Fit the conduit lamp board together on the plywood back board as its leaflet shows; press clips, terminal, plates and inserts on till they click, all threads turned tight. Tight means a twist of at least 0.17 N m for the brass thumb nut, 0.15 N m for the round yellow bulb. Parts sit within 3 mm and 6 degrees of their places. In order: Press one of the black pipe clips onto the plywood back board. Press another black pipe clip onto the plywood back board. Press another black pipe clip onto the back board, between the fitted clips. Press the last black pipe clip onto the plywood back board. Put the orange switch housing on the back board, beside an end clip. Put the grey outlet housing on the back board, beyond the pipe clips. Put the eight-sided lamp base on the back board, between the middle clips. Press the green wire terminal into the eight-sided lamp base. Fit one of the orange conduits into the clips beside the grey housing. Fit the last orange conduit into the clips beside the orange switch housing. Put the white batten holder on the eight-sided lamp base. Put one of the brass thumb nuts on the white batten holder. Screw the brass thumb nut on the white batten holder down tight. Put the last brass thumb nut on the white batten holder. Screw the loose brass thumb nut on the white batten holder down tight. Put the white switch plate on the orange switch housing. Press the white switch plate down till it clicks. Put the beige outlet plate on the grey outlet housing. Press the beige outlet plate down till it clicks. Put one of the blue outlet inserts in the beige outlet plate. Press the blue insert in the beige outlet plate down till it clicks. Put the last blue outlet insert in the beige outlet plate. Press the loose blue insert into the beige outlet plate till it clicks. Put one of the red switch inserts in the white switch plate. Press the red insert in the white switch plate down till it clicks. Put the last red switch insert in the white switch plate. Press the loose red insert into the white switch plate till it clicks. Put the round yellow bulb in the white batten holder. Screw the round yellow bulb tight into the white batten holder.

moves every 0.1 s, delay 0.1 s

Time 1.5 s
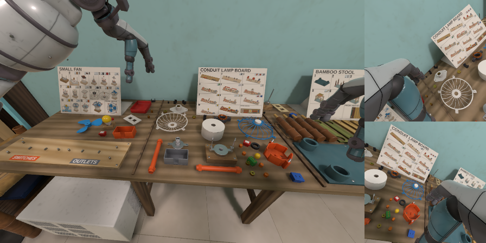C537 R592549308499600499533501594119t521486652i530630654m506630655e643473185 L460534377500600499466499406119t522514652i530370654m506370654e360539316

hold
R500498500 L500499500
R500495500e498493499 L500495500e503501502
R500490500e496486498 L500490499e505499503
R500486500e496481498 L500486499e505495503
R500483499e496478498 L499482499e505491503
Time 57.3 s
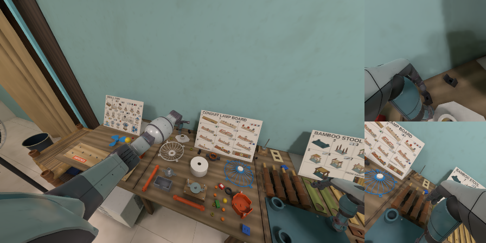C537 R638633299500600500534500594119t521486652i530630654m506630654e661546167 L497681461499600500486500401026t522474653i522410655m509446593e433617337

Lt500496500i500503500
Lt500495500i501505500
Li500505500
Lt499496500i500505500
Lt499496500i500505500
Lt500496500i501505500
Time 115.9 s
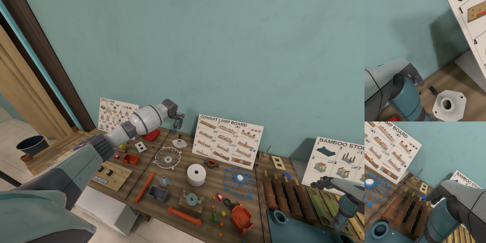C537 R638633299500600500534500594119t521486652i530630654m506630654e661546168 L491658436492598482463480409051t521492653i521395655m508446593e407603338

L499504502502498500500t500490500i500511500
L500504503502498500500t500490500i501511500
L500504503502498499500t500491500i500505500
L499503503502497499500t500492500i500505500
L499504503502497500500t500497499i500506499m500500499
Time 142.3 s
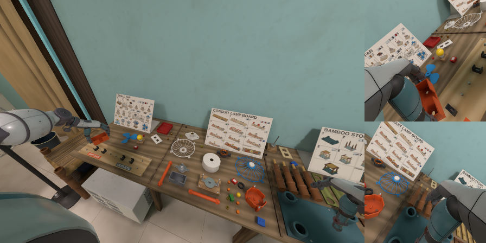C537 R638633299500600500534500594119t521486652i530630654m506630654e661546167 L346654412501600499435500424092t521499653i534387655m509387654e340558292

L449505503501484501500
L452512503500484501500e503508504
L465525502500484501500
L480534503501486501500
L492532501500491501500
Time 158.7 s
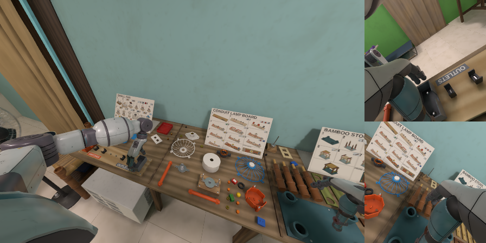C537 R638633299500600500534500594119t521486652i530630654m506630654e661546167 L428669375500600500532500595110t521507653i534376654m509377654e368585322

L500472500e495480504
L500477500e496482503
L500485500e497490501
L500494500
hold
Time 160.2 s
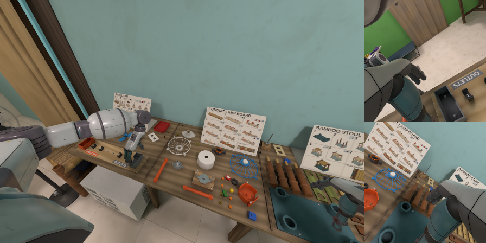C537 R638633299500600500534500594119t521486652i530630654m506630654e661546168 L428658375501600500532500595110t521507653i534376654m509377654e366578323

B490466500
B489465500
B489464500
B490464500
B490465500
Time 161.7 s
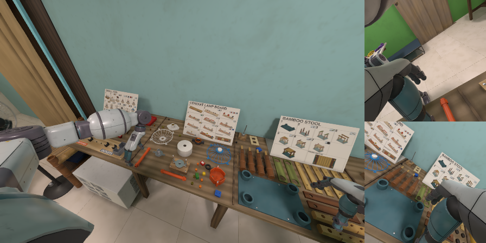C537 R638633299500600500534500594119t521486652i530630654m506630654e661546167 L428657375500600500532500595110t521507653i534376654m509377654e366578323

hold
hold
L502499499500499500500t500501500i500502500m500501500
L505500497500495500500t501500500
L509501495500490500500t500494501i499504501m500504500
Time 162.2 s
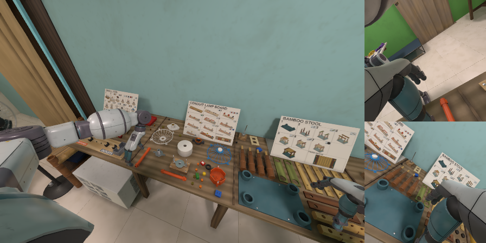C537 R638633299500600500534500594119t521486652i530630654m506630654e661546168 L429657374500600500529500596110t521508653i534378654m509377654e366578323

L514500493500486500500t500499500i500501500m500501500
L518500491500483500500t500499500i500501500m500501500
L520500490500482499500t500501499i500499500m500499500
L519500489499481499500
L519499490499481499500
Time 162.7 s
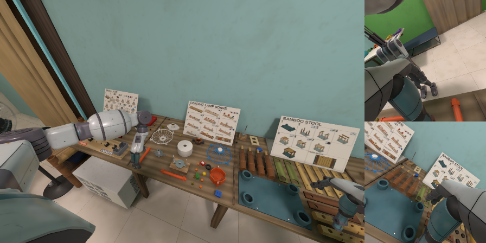C537 R638633299500600500534500594119t521486652i530630654m506630654e661546168 L437658370500600500502500600105t521505654i534379655m509379654e366579322

L519500490500481499500
L519500490500481499500
L519500490500481499500
L519500490499481499500e493497494
L518499490500482499500
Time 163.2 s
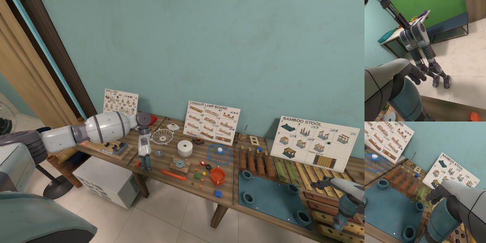C537 R638633299500600500534500594119t521486652i530630654m506630654e661546167 L449658364499600500463500593106t521505653i534379655m509379654e363580319

L519499490500482499500
L519500489500481498500
L519501490500481498500
L518500490500481499500
L519499490500481499500
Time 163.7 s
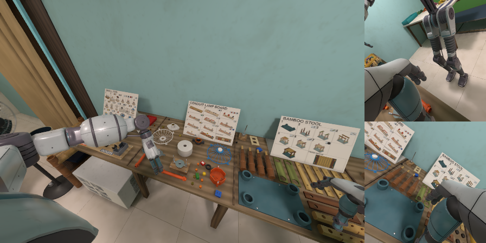C537 R638633299500600500534500594119t521486652i530630654m506630654e661546167 L459657358499600500433500574106t521505653i534379655m509379654e359579315

L519499490500481499500
L520500491500482499500
L519500491500482499500
L520500491500481498500
L520500492501481498500e494494495
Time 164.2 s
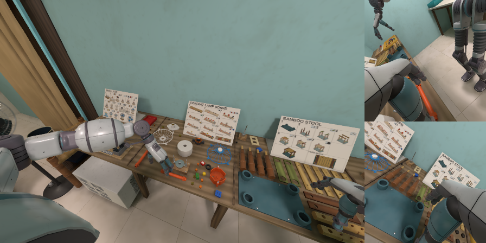C537 R638633299500600500534500594119t521486652i530630654m506630654e661546167 L470657353499600499411500545106t521505653i534379655m509379654e356578312

L520500492501481499500
L520499493501481499500
L521499493500482499500
L521500494500482499500
L521500494501481499500
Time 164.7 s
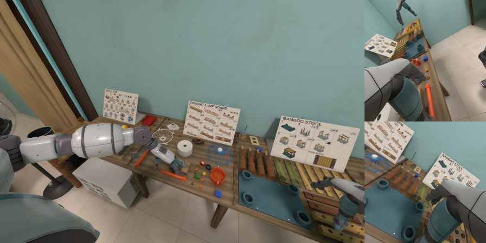C537 R638633299500600500534500594119t521486652i530630654m506630654e661546167 L481657349499600499401499511106t521505653i534379655m509379654e356578311

L521500495501481499500
L522499495501482499500
L522499496501482499500
L522500497501481499500
L522500497500481499500
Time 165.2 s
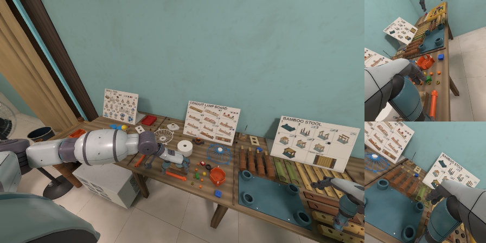C537 R638633299500600500534500594119t521486652i530630654m506630654e661546167 L493657347500600499403500475106t521505653i534379655m509379654e359584313

L521500497500481500500
L522500498501481500500
L522500498501482500500
L522500499501482500500
L522500500501481500500e525527506
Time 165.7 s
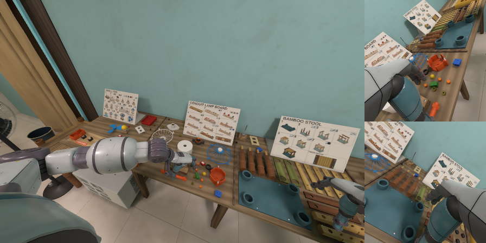C537 R638633299500600500534500594119t521486652i530630654m506630654e661546167 L505657346501600499418500443106t521505653i534379655m509379654e369598315

L522500500501481501500
L522500501501481501500
L522501501501481501500
L522500501501482501500
L522500501501482501500
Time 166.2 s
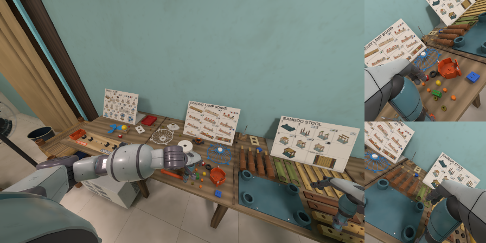C537 R638633299500600500534500594119t521486652i530630654m506630654e661546168 L517657347501600499443499418106t521505653i534379655m509379654e386614318

L522501501501481501500
L522501501501481501500
L522500501501481501500e543523504
L522500501501481501500e544520504
L522500501501481501500e545520502
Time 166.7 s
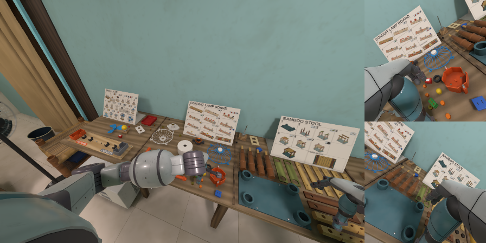C537 R638633299500600500534500594119t521486652i530630654m506630654e661546168 L529657348501600499476500403106t521505653i534379655m509379654e408628320

L522501501500481501500e546519500
L522500500500482501500e547517500
L521500501501483501500e545514499
L515501500501487501500e533509498
L508499500501493501500
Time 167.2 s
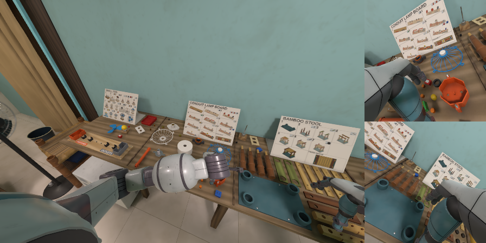C537 R638633299500600500534500594119t521486652i530630654m506630654e661546167 L539657348501600499506499400106t521505653i534379655m509379654e427635319

L505500500500496501500
L504501501500496501500
L505500501500495500500
L508499499500496500500e510494509
L512498497500497499500e506471533
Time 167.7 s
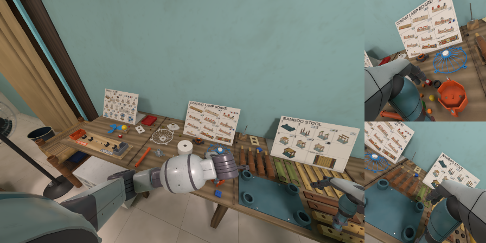C537 R638633299500600500534500594119t521486652i530630654m506630654e661546168 L542657348501600499516499401106t521505653i534379655m509379654e435637318

L508498500500497500500e502448551
L502501503499493501500e504446548
L506503503499490500500e515453538
L512502501499488500500e525454534
L515503500499486500500e531455530
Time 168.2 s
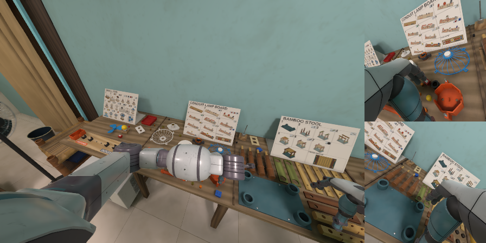C537 R638633299500600500534500594119t521486652i530630654m506630654e662546167 L548658348501600501531501405106t521505653i534379655m509379654e443610343

L514509500498484500500e533464521
L509515501498485501500e527476513
L504516501499490501500e518484508
L500512500500495500500e509490504
L499505500500498500500
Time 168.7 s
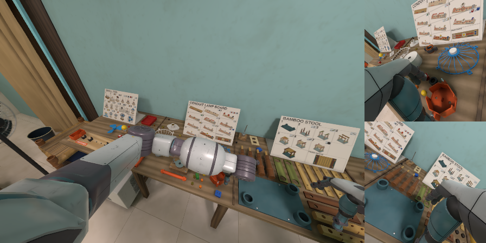C537 R638633299500600500534500594119t521486652i530630654m506630654e661546167 L551665348500600500551500414106t521505653i534379655m509379654e454598349

hold
hold
hold
L508505507e508491504
L514510513500501500500e515484506
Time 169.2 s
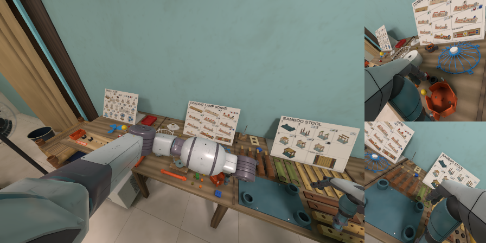C537 R638633299500600500534500594119t521486652i530630654m506630654e661546168 L553666350500600500551500414106t521505653i534379655m509379654e456596350

L512513512e512491503
L507515507e506501499
L503517502e503507497
L501516500e501507497
L499517500e500507496
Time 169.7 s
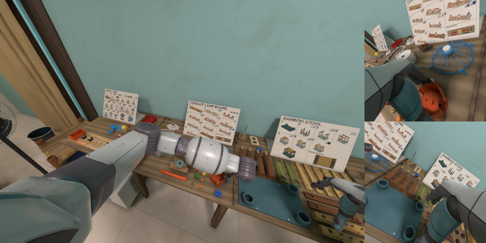C537 R638633299500600500534500594119t521486652i530630654m506630654e661546167 L556674353500600500550500414106t521505653i534379655m509379654e461596350

L500516500e500507497
L501509500
hold
hold
L499500500
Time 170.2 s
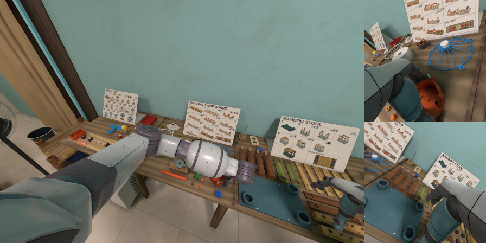C537 R638633299500600500534500594119t521486652i530630654m506630654e661546167 L556678353500600500550500414106t521505653i534379655m509379654e461598349

L499501500
hold
hold
L500500501
hold
hold
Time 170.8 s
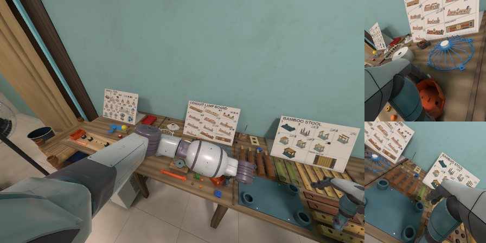C537 R638633299500600500534500594119t521486652i530630654m506630654e661546167 L556679353500600500550500414106t521505653i534379655m509379654e461597349

hold
Lt500496500i500503500m500504500
Lt500494500i500504500m500505500
Li500504500m500505500
Lt500495500i500504500m500505500
Lt500495500i500504500m500505500
Lt500495500i500504500m500505500
Lt500495500i500504500m500505500
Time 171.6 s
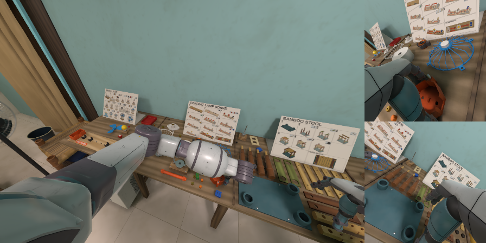C537 R638633299500600500534500594119t521486652i530630654m506630654e661546167 L556679353500600500550500414089t522496653i533386655m509387654e461597349

Lt499500500i500504500m500500501
Lt500495500i500502500m500502500
Lt501482500i500506500m500508499
Lt502471499i499512501m500514499
Lt502468498i499514501m500515499
L500494500t501468497i499516500m499517498
L500485500
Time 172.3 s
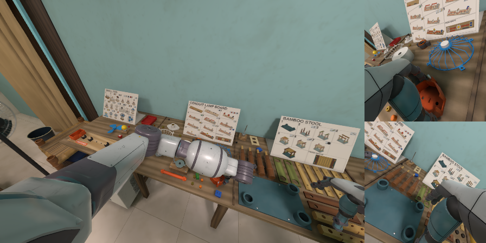C537 R638633299500600500534500594119t521486652i530630654m506630654e661546167 L556678353500600500550500414084t522493653i534388655m509388655e460597349

L500478500
L500475500t502469497m500517498
L500481500e499489504
L500491500
hold
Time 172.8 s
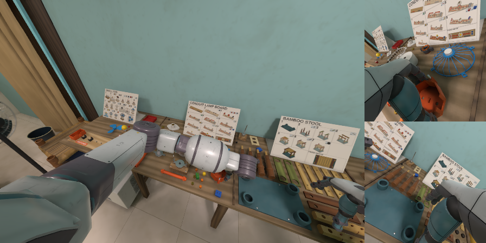C537 R638633299500600500534500594119t521486652i530630654m506630654e661546168 L556668354500600501550500414084t522493653i534388655m509389655e460594351

hold
hold
L500486500e503480508
L499471500e504459516
L494457503500501500500e500444518
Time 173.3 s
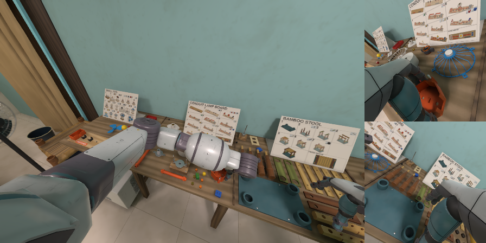C537 R638633299500600500534500594119t521486652i530630654m506630654e661546167 L556664353500600501550500414084t522493653i534388655m509389655e460590352

L486453504e488450515
L475453508e473462511
L464461511e461473508
L455472515e452479505
L451482517499501500500e446483501
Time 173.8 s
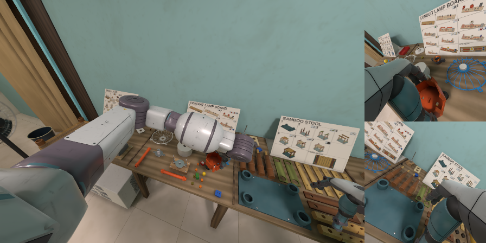C537 R638633299500600500534500594119t521486652i530630654m506630654e661546167 L541641358500600501549500413084t522493653i534389655m509389655e445565360

L448491517e444487497
L447496517e444489494
L447499516500500501500e444491490
L447499516e445491487
L448499517e445490484
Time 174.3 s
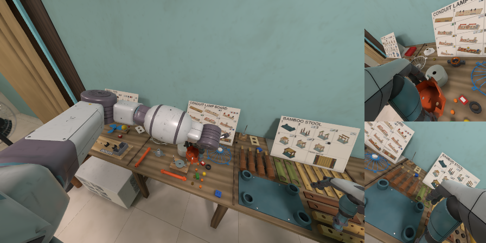C537 R638633299500600500534500594119t521486652i530630654m506630654e661546167 L512638368500600500548500413084t522493653i534389655m509389655e414559356

L447501517500501501500e445492481
L447499517e446491478
L447499516e447491476
L448499516500500500500e449492473
L448500516500501500500e451493470
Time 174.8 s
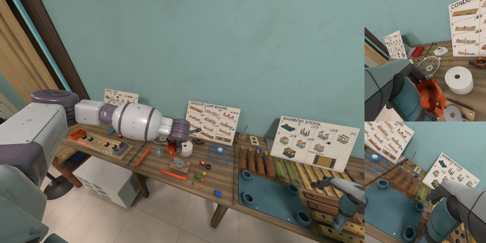C537 R638633299500600500534500594119t521486652i530630654m506630654e661546167 L486639376500600500547500412084t522493653i534389655m509389655e390555346

L448498517e453492468
L447500517e456494467
L447500517e459495465
L447499517e462495464
L447499516501501500500e465495464
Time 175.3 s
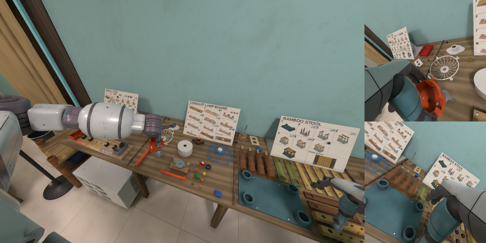C537 R638633299500600500534500594119t521486652i530630654m506630654e661546168 L454638386500600500547500412084t522493653i534389655m509389655e362552325

L447501516e469497465
L447499517e472497465
L448497517
L447500516500501500500
L447500516
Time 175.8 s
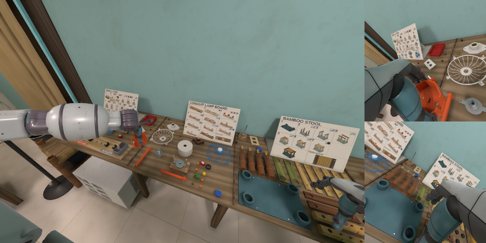C537 R638633299500600500534500594119t521486652i530630654m506630654e661546168 L428639394500600499545499411084t522493653i534389655m509389655e349550310

L447499516
L448499516501500500500
L447500517
L447500517
L448499517501501501500
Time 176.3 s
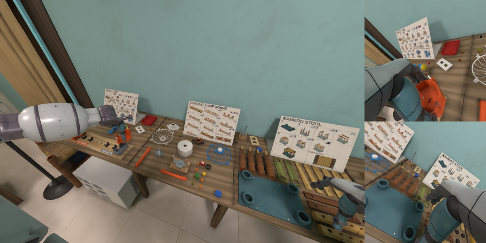C537 R638633299500600500534500594119t521486652i530630654m506630654e661546168 L399639404500600499545499410084t522493653i534389655m509389655e341549295

L448499516
L447499516
L447499516
L448499516
L447500516501501500500
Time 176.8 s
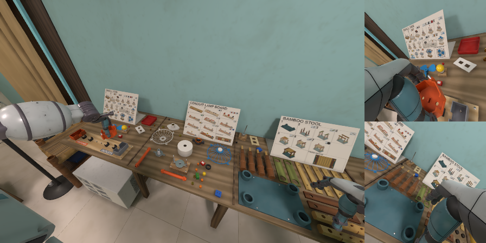C537 R638633299500600500534500594119t521486652i530630654m506630654e661546168 L370639413500600499544499410084t522493653i534389655m509389655e337548288

L447501517
L448505516
L451514515
L455523514
L464535512500501501500
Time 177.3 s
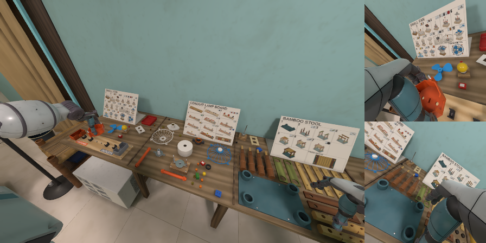C537 R638633299500600500534500594119t521486652i530630654m506630654e661546168 L340645422501600500543499409084t522493653i534389655m509389655e339549291

L474544509e511507523
L484548505e512508523
L492545504e513508522
L498538500
L501525500
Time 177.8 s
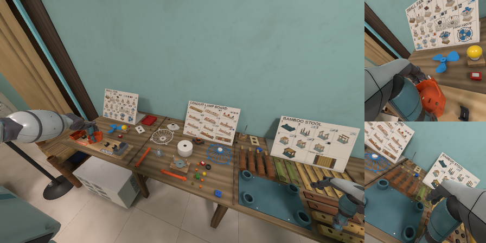C537 R638633299500600500534500594119t521486652i530630654m506630654e661546168 L332667425500600500542499409084t522493653i534389655m509389655e345554302

L501514499
hold
L500500500
hold
L501501500500501500500
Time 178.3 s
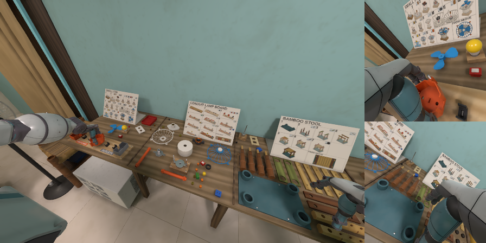C537 R638633299500600500534500594119t521486652i530630654m506630654e661547168 L331671425500600500542500409084t522493653i534389655m509389655e346555304

L501501501
L501502502
L500502502
L499503501
L498504501
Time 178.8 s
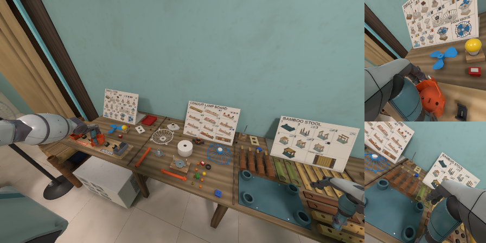C537 R638634299500600500534500594119t521486652i530630654m506630654e661547168 L331672426500600500541500409084t522493653i534389655m509389655e347556305

L497506502
L498506501
L500507500
L501506500
L501505500
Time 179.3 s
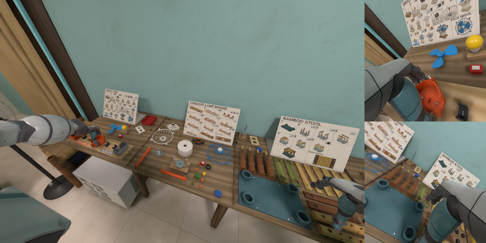C537 R638633299500600500534500594119t521486652i530630654m506630654e661547168 L331676426500600500541500409084t522493653i534389655m509389655e348558307

L500503500
hold
L500503500
hold
Lt502476499i499512501m499513499
Lt501492500i500504500m500504500
Lt500501500i500499500m500499500
hold
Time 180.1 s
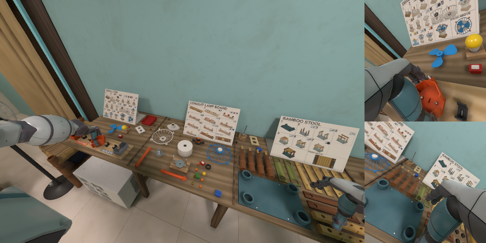C537 R638634299500600500534500594119t521486652i530630654m506630654e661547168 L331676427500600500541500409085t521493653i534388655m509388655e348558308

Lt500501500
Li500499500m500499500
Lt500502500i500497500m500497500
Lt500508500i500493500m500493500
Lt500510500i500492500m500492500
Lt500507500i500496500m500496500
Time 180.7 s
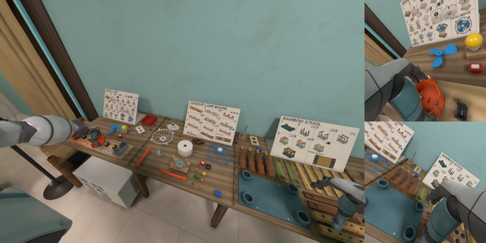C537 R638633299500600500534500594119t521486652i530630654m506630654e661547168 L331677426500600500541500409094t521498653i534383655m509383655e348558308

Lt500502500i500501500
Lt500499500i500502500m500501500
L500499500
L500492500
L500483500
L500476499
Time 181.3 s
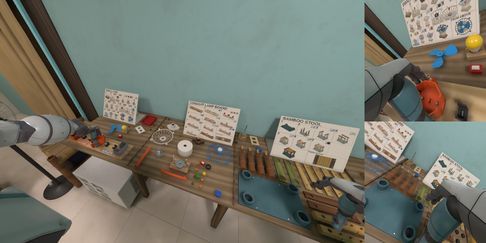C537 R638633299500600500534500594119t521486652i530630654m506630654e661546168 L331673426500600500541500409103t521504653i534380655m509380655e347557306

L500474499
L500477500
L500483500
L500491500
hold
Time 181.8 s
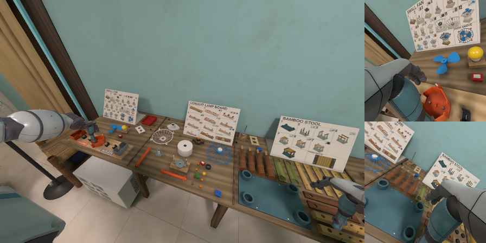C537 R638634299500600500534500594119t521486652i530630654m506630654e661547168 L331663426500600500541500409103t521504653i534380655m509380655e344554301

hold
hold
L501487500500503500500t500498500i500502500m500502500
L503473499500506500500t500494500i500505500m500505500
L512463495500509500500t500491500i500508500m500508500
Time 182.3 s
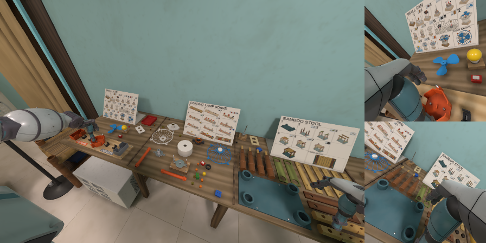C537 R638633299500600500534500594119t521486652i530630654m506630654e661546168 L331659426500600500538500408101t521503653i534382655m509381655e343553300

L523461491500511500500t500490500i500510500m500510500
L535469487500512499500t500490500i500511500m500511500
L544482484500513499500t500489500i500511500m500511500
L550493483499513500500t500489500i500511500m500511500
L552498483499513499500t500490500i500510500m500511500
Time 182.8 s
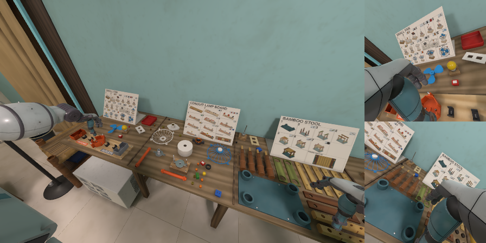C537 R638634299500600500534500594119t521486652i530630654m506630654e661547168 L351643419499600500515501401066t521485653i534399655m509398655e337549287

L551501483499513499500t500491500i500510500m500511500e497501491
L551501482499513499500t500491500i500511500m500511500e498502493
L552501481499512499500t500491500i500507500m500506500e499501495
L552498483500512499500t500491500i500505500m500505500e500500497
L552502482500513499500t500497500i500504500m500504500
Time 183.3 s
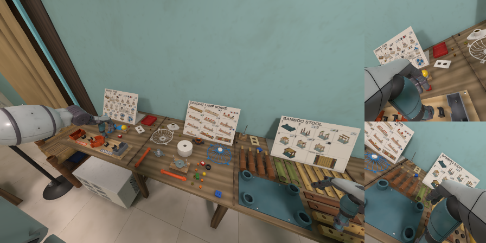C537 R638633299500600500534500594119t521486652i530630654m506630654e661546167 L379643409499600500491500400038t521471653i534413655m509412655e335549283

L552502482499513499500t500497500
L551500482499513499500t500494499i500504499m500504499
L551501482499513499500t500499500i500501500m500501500
L551501482500512499500i500499500
L551500483500512499500t500502500
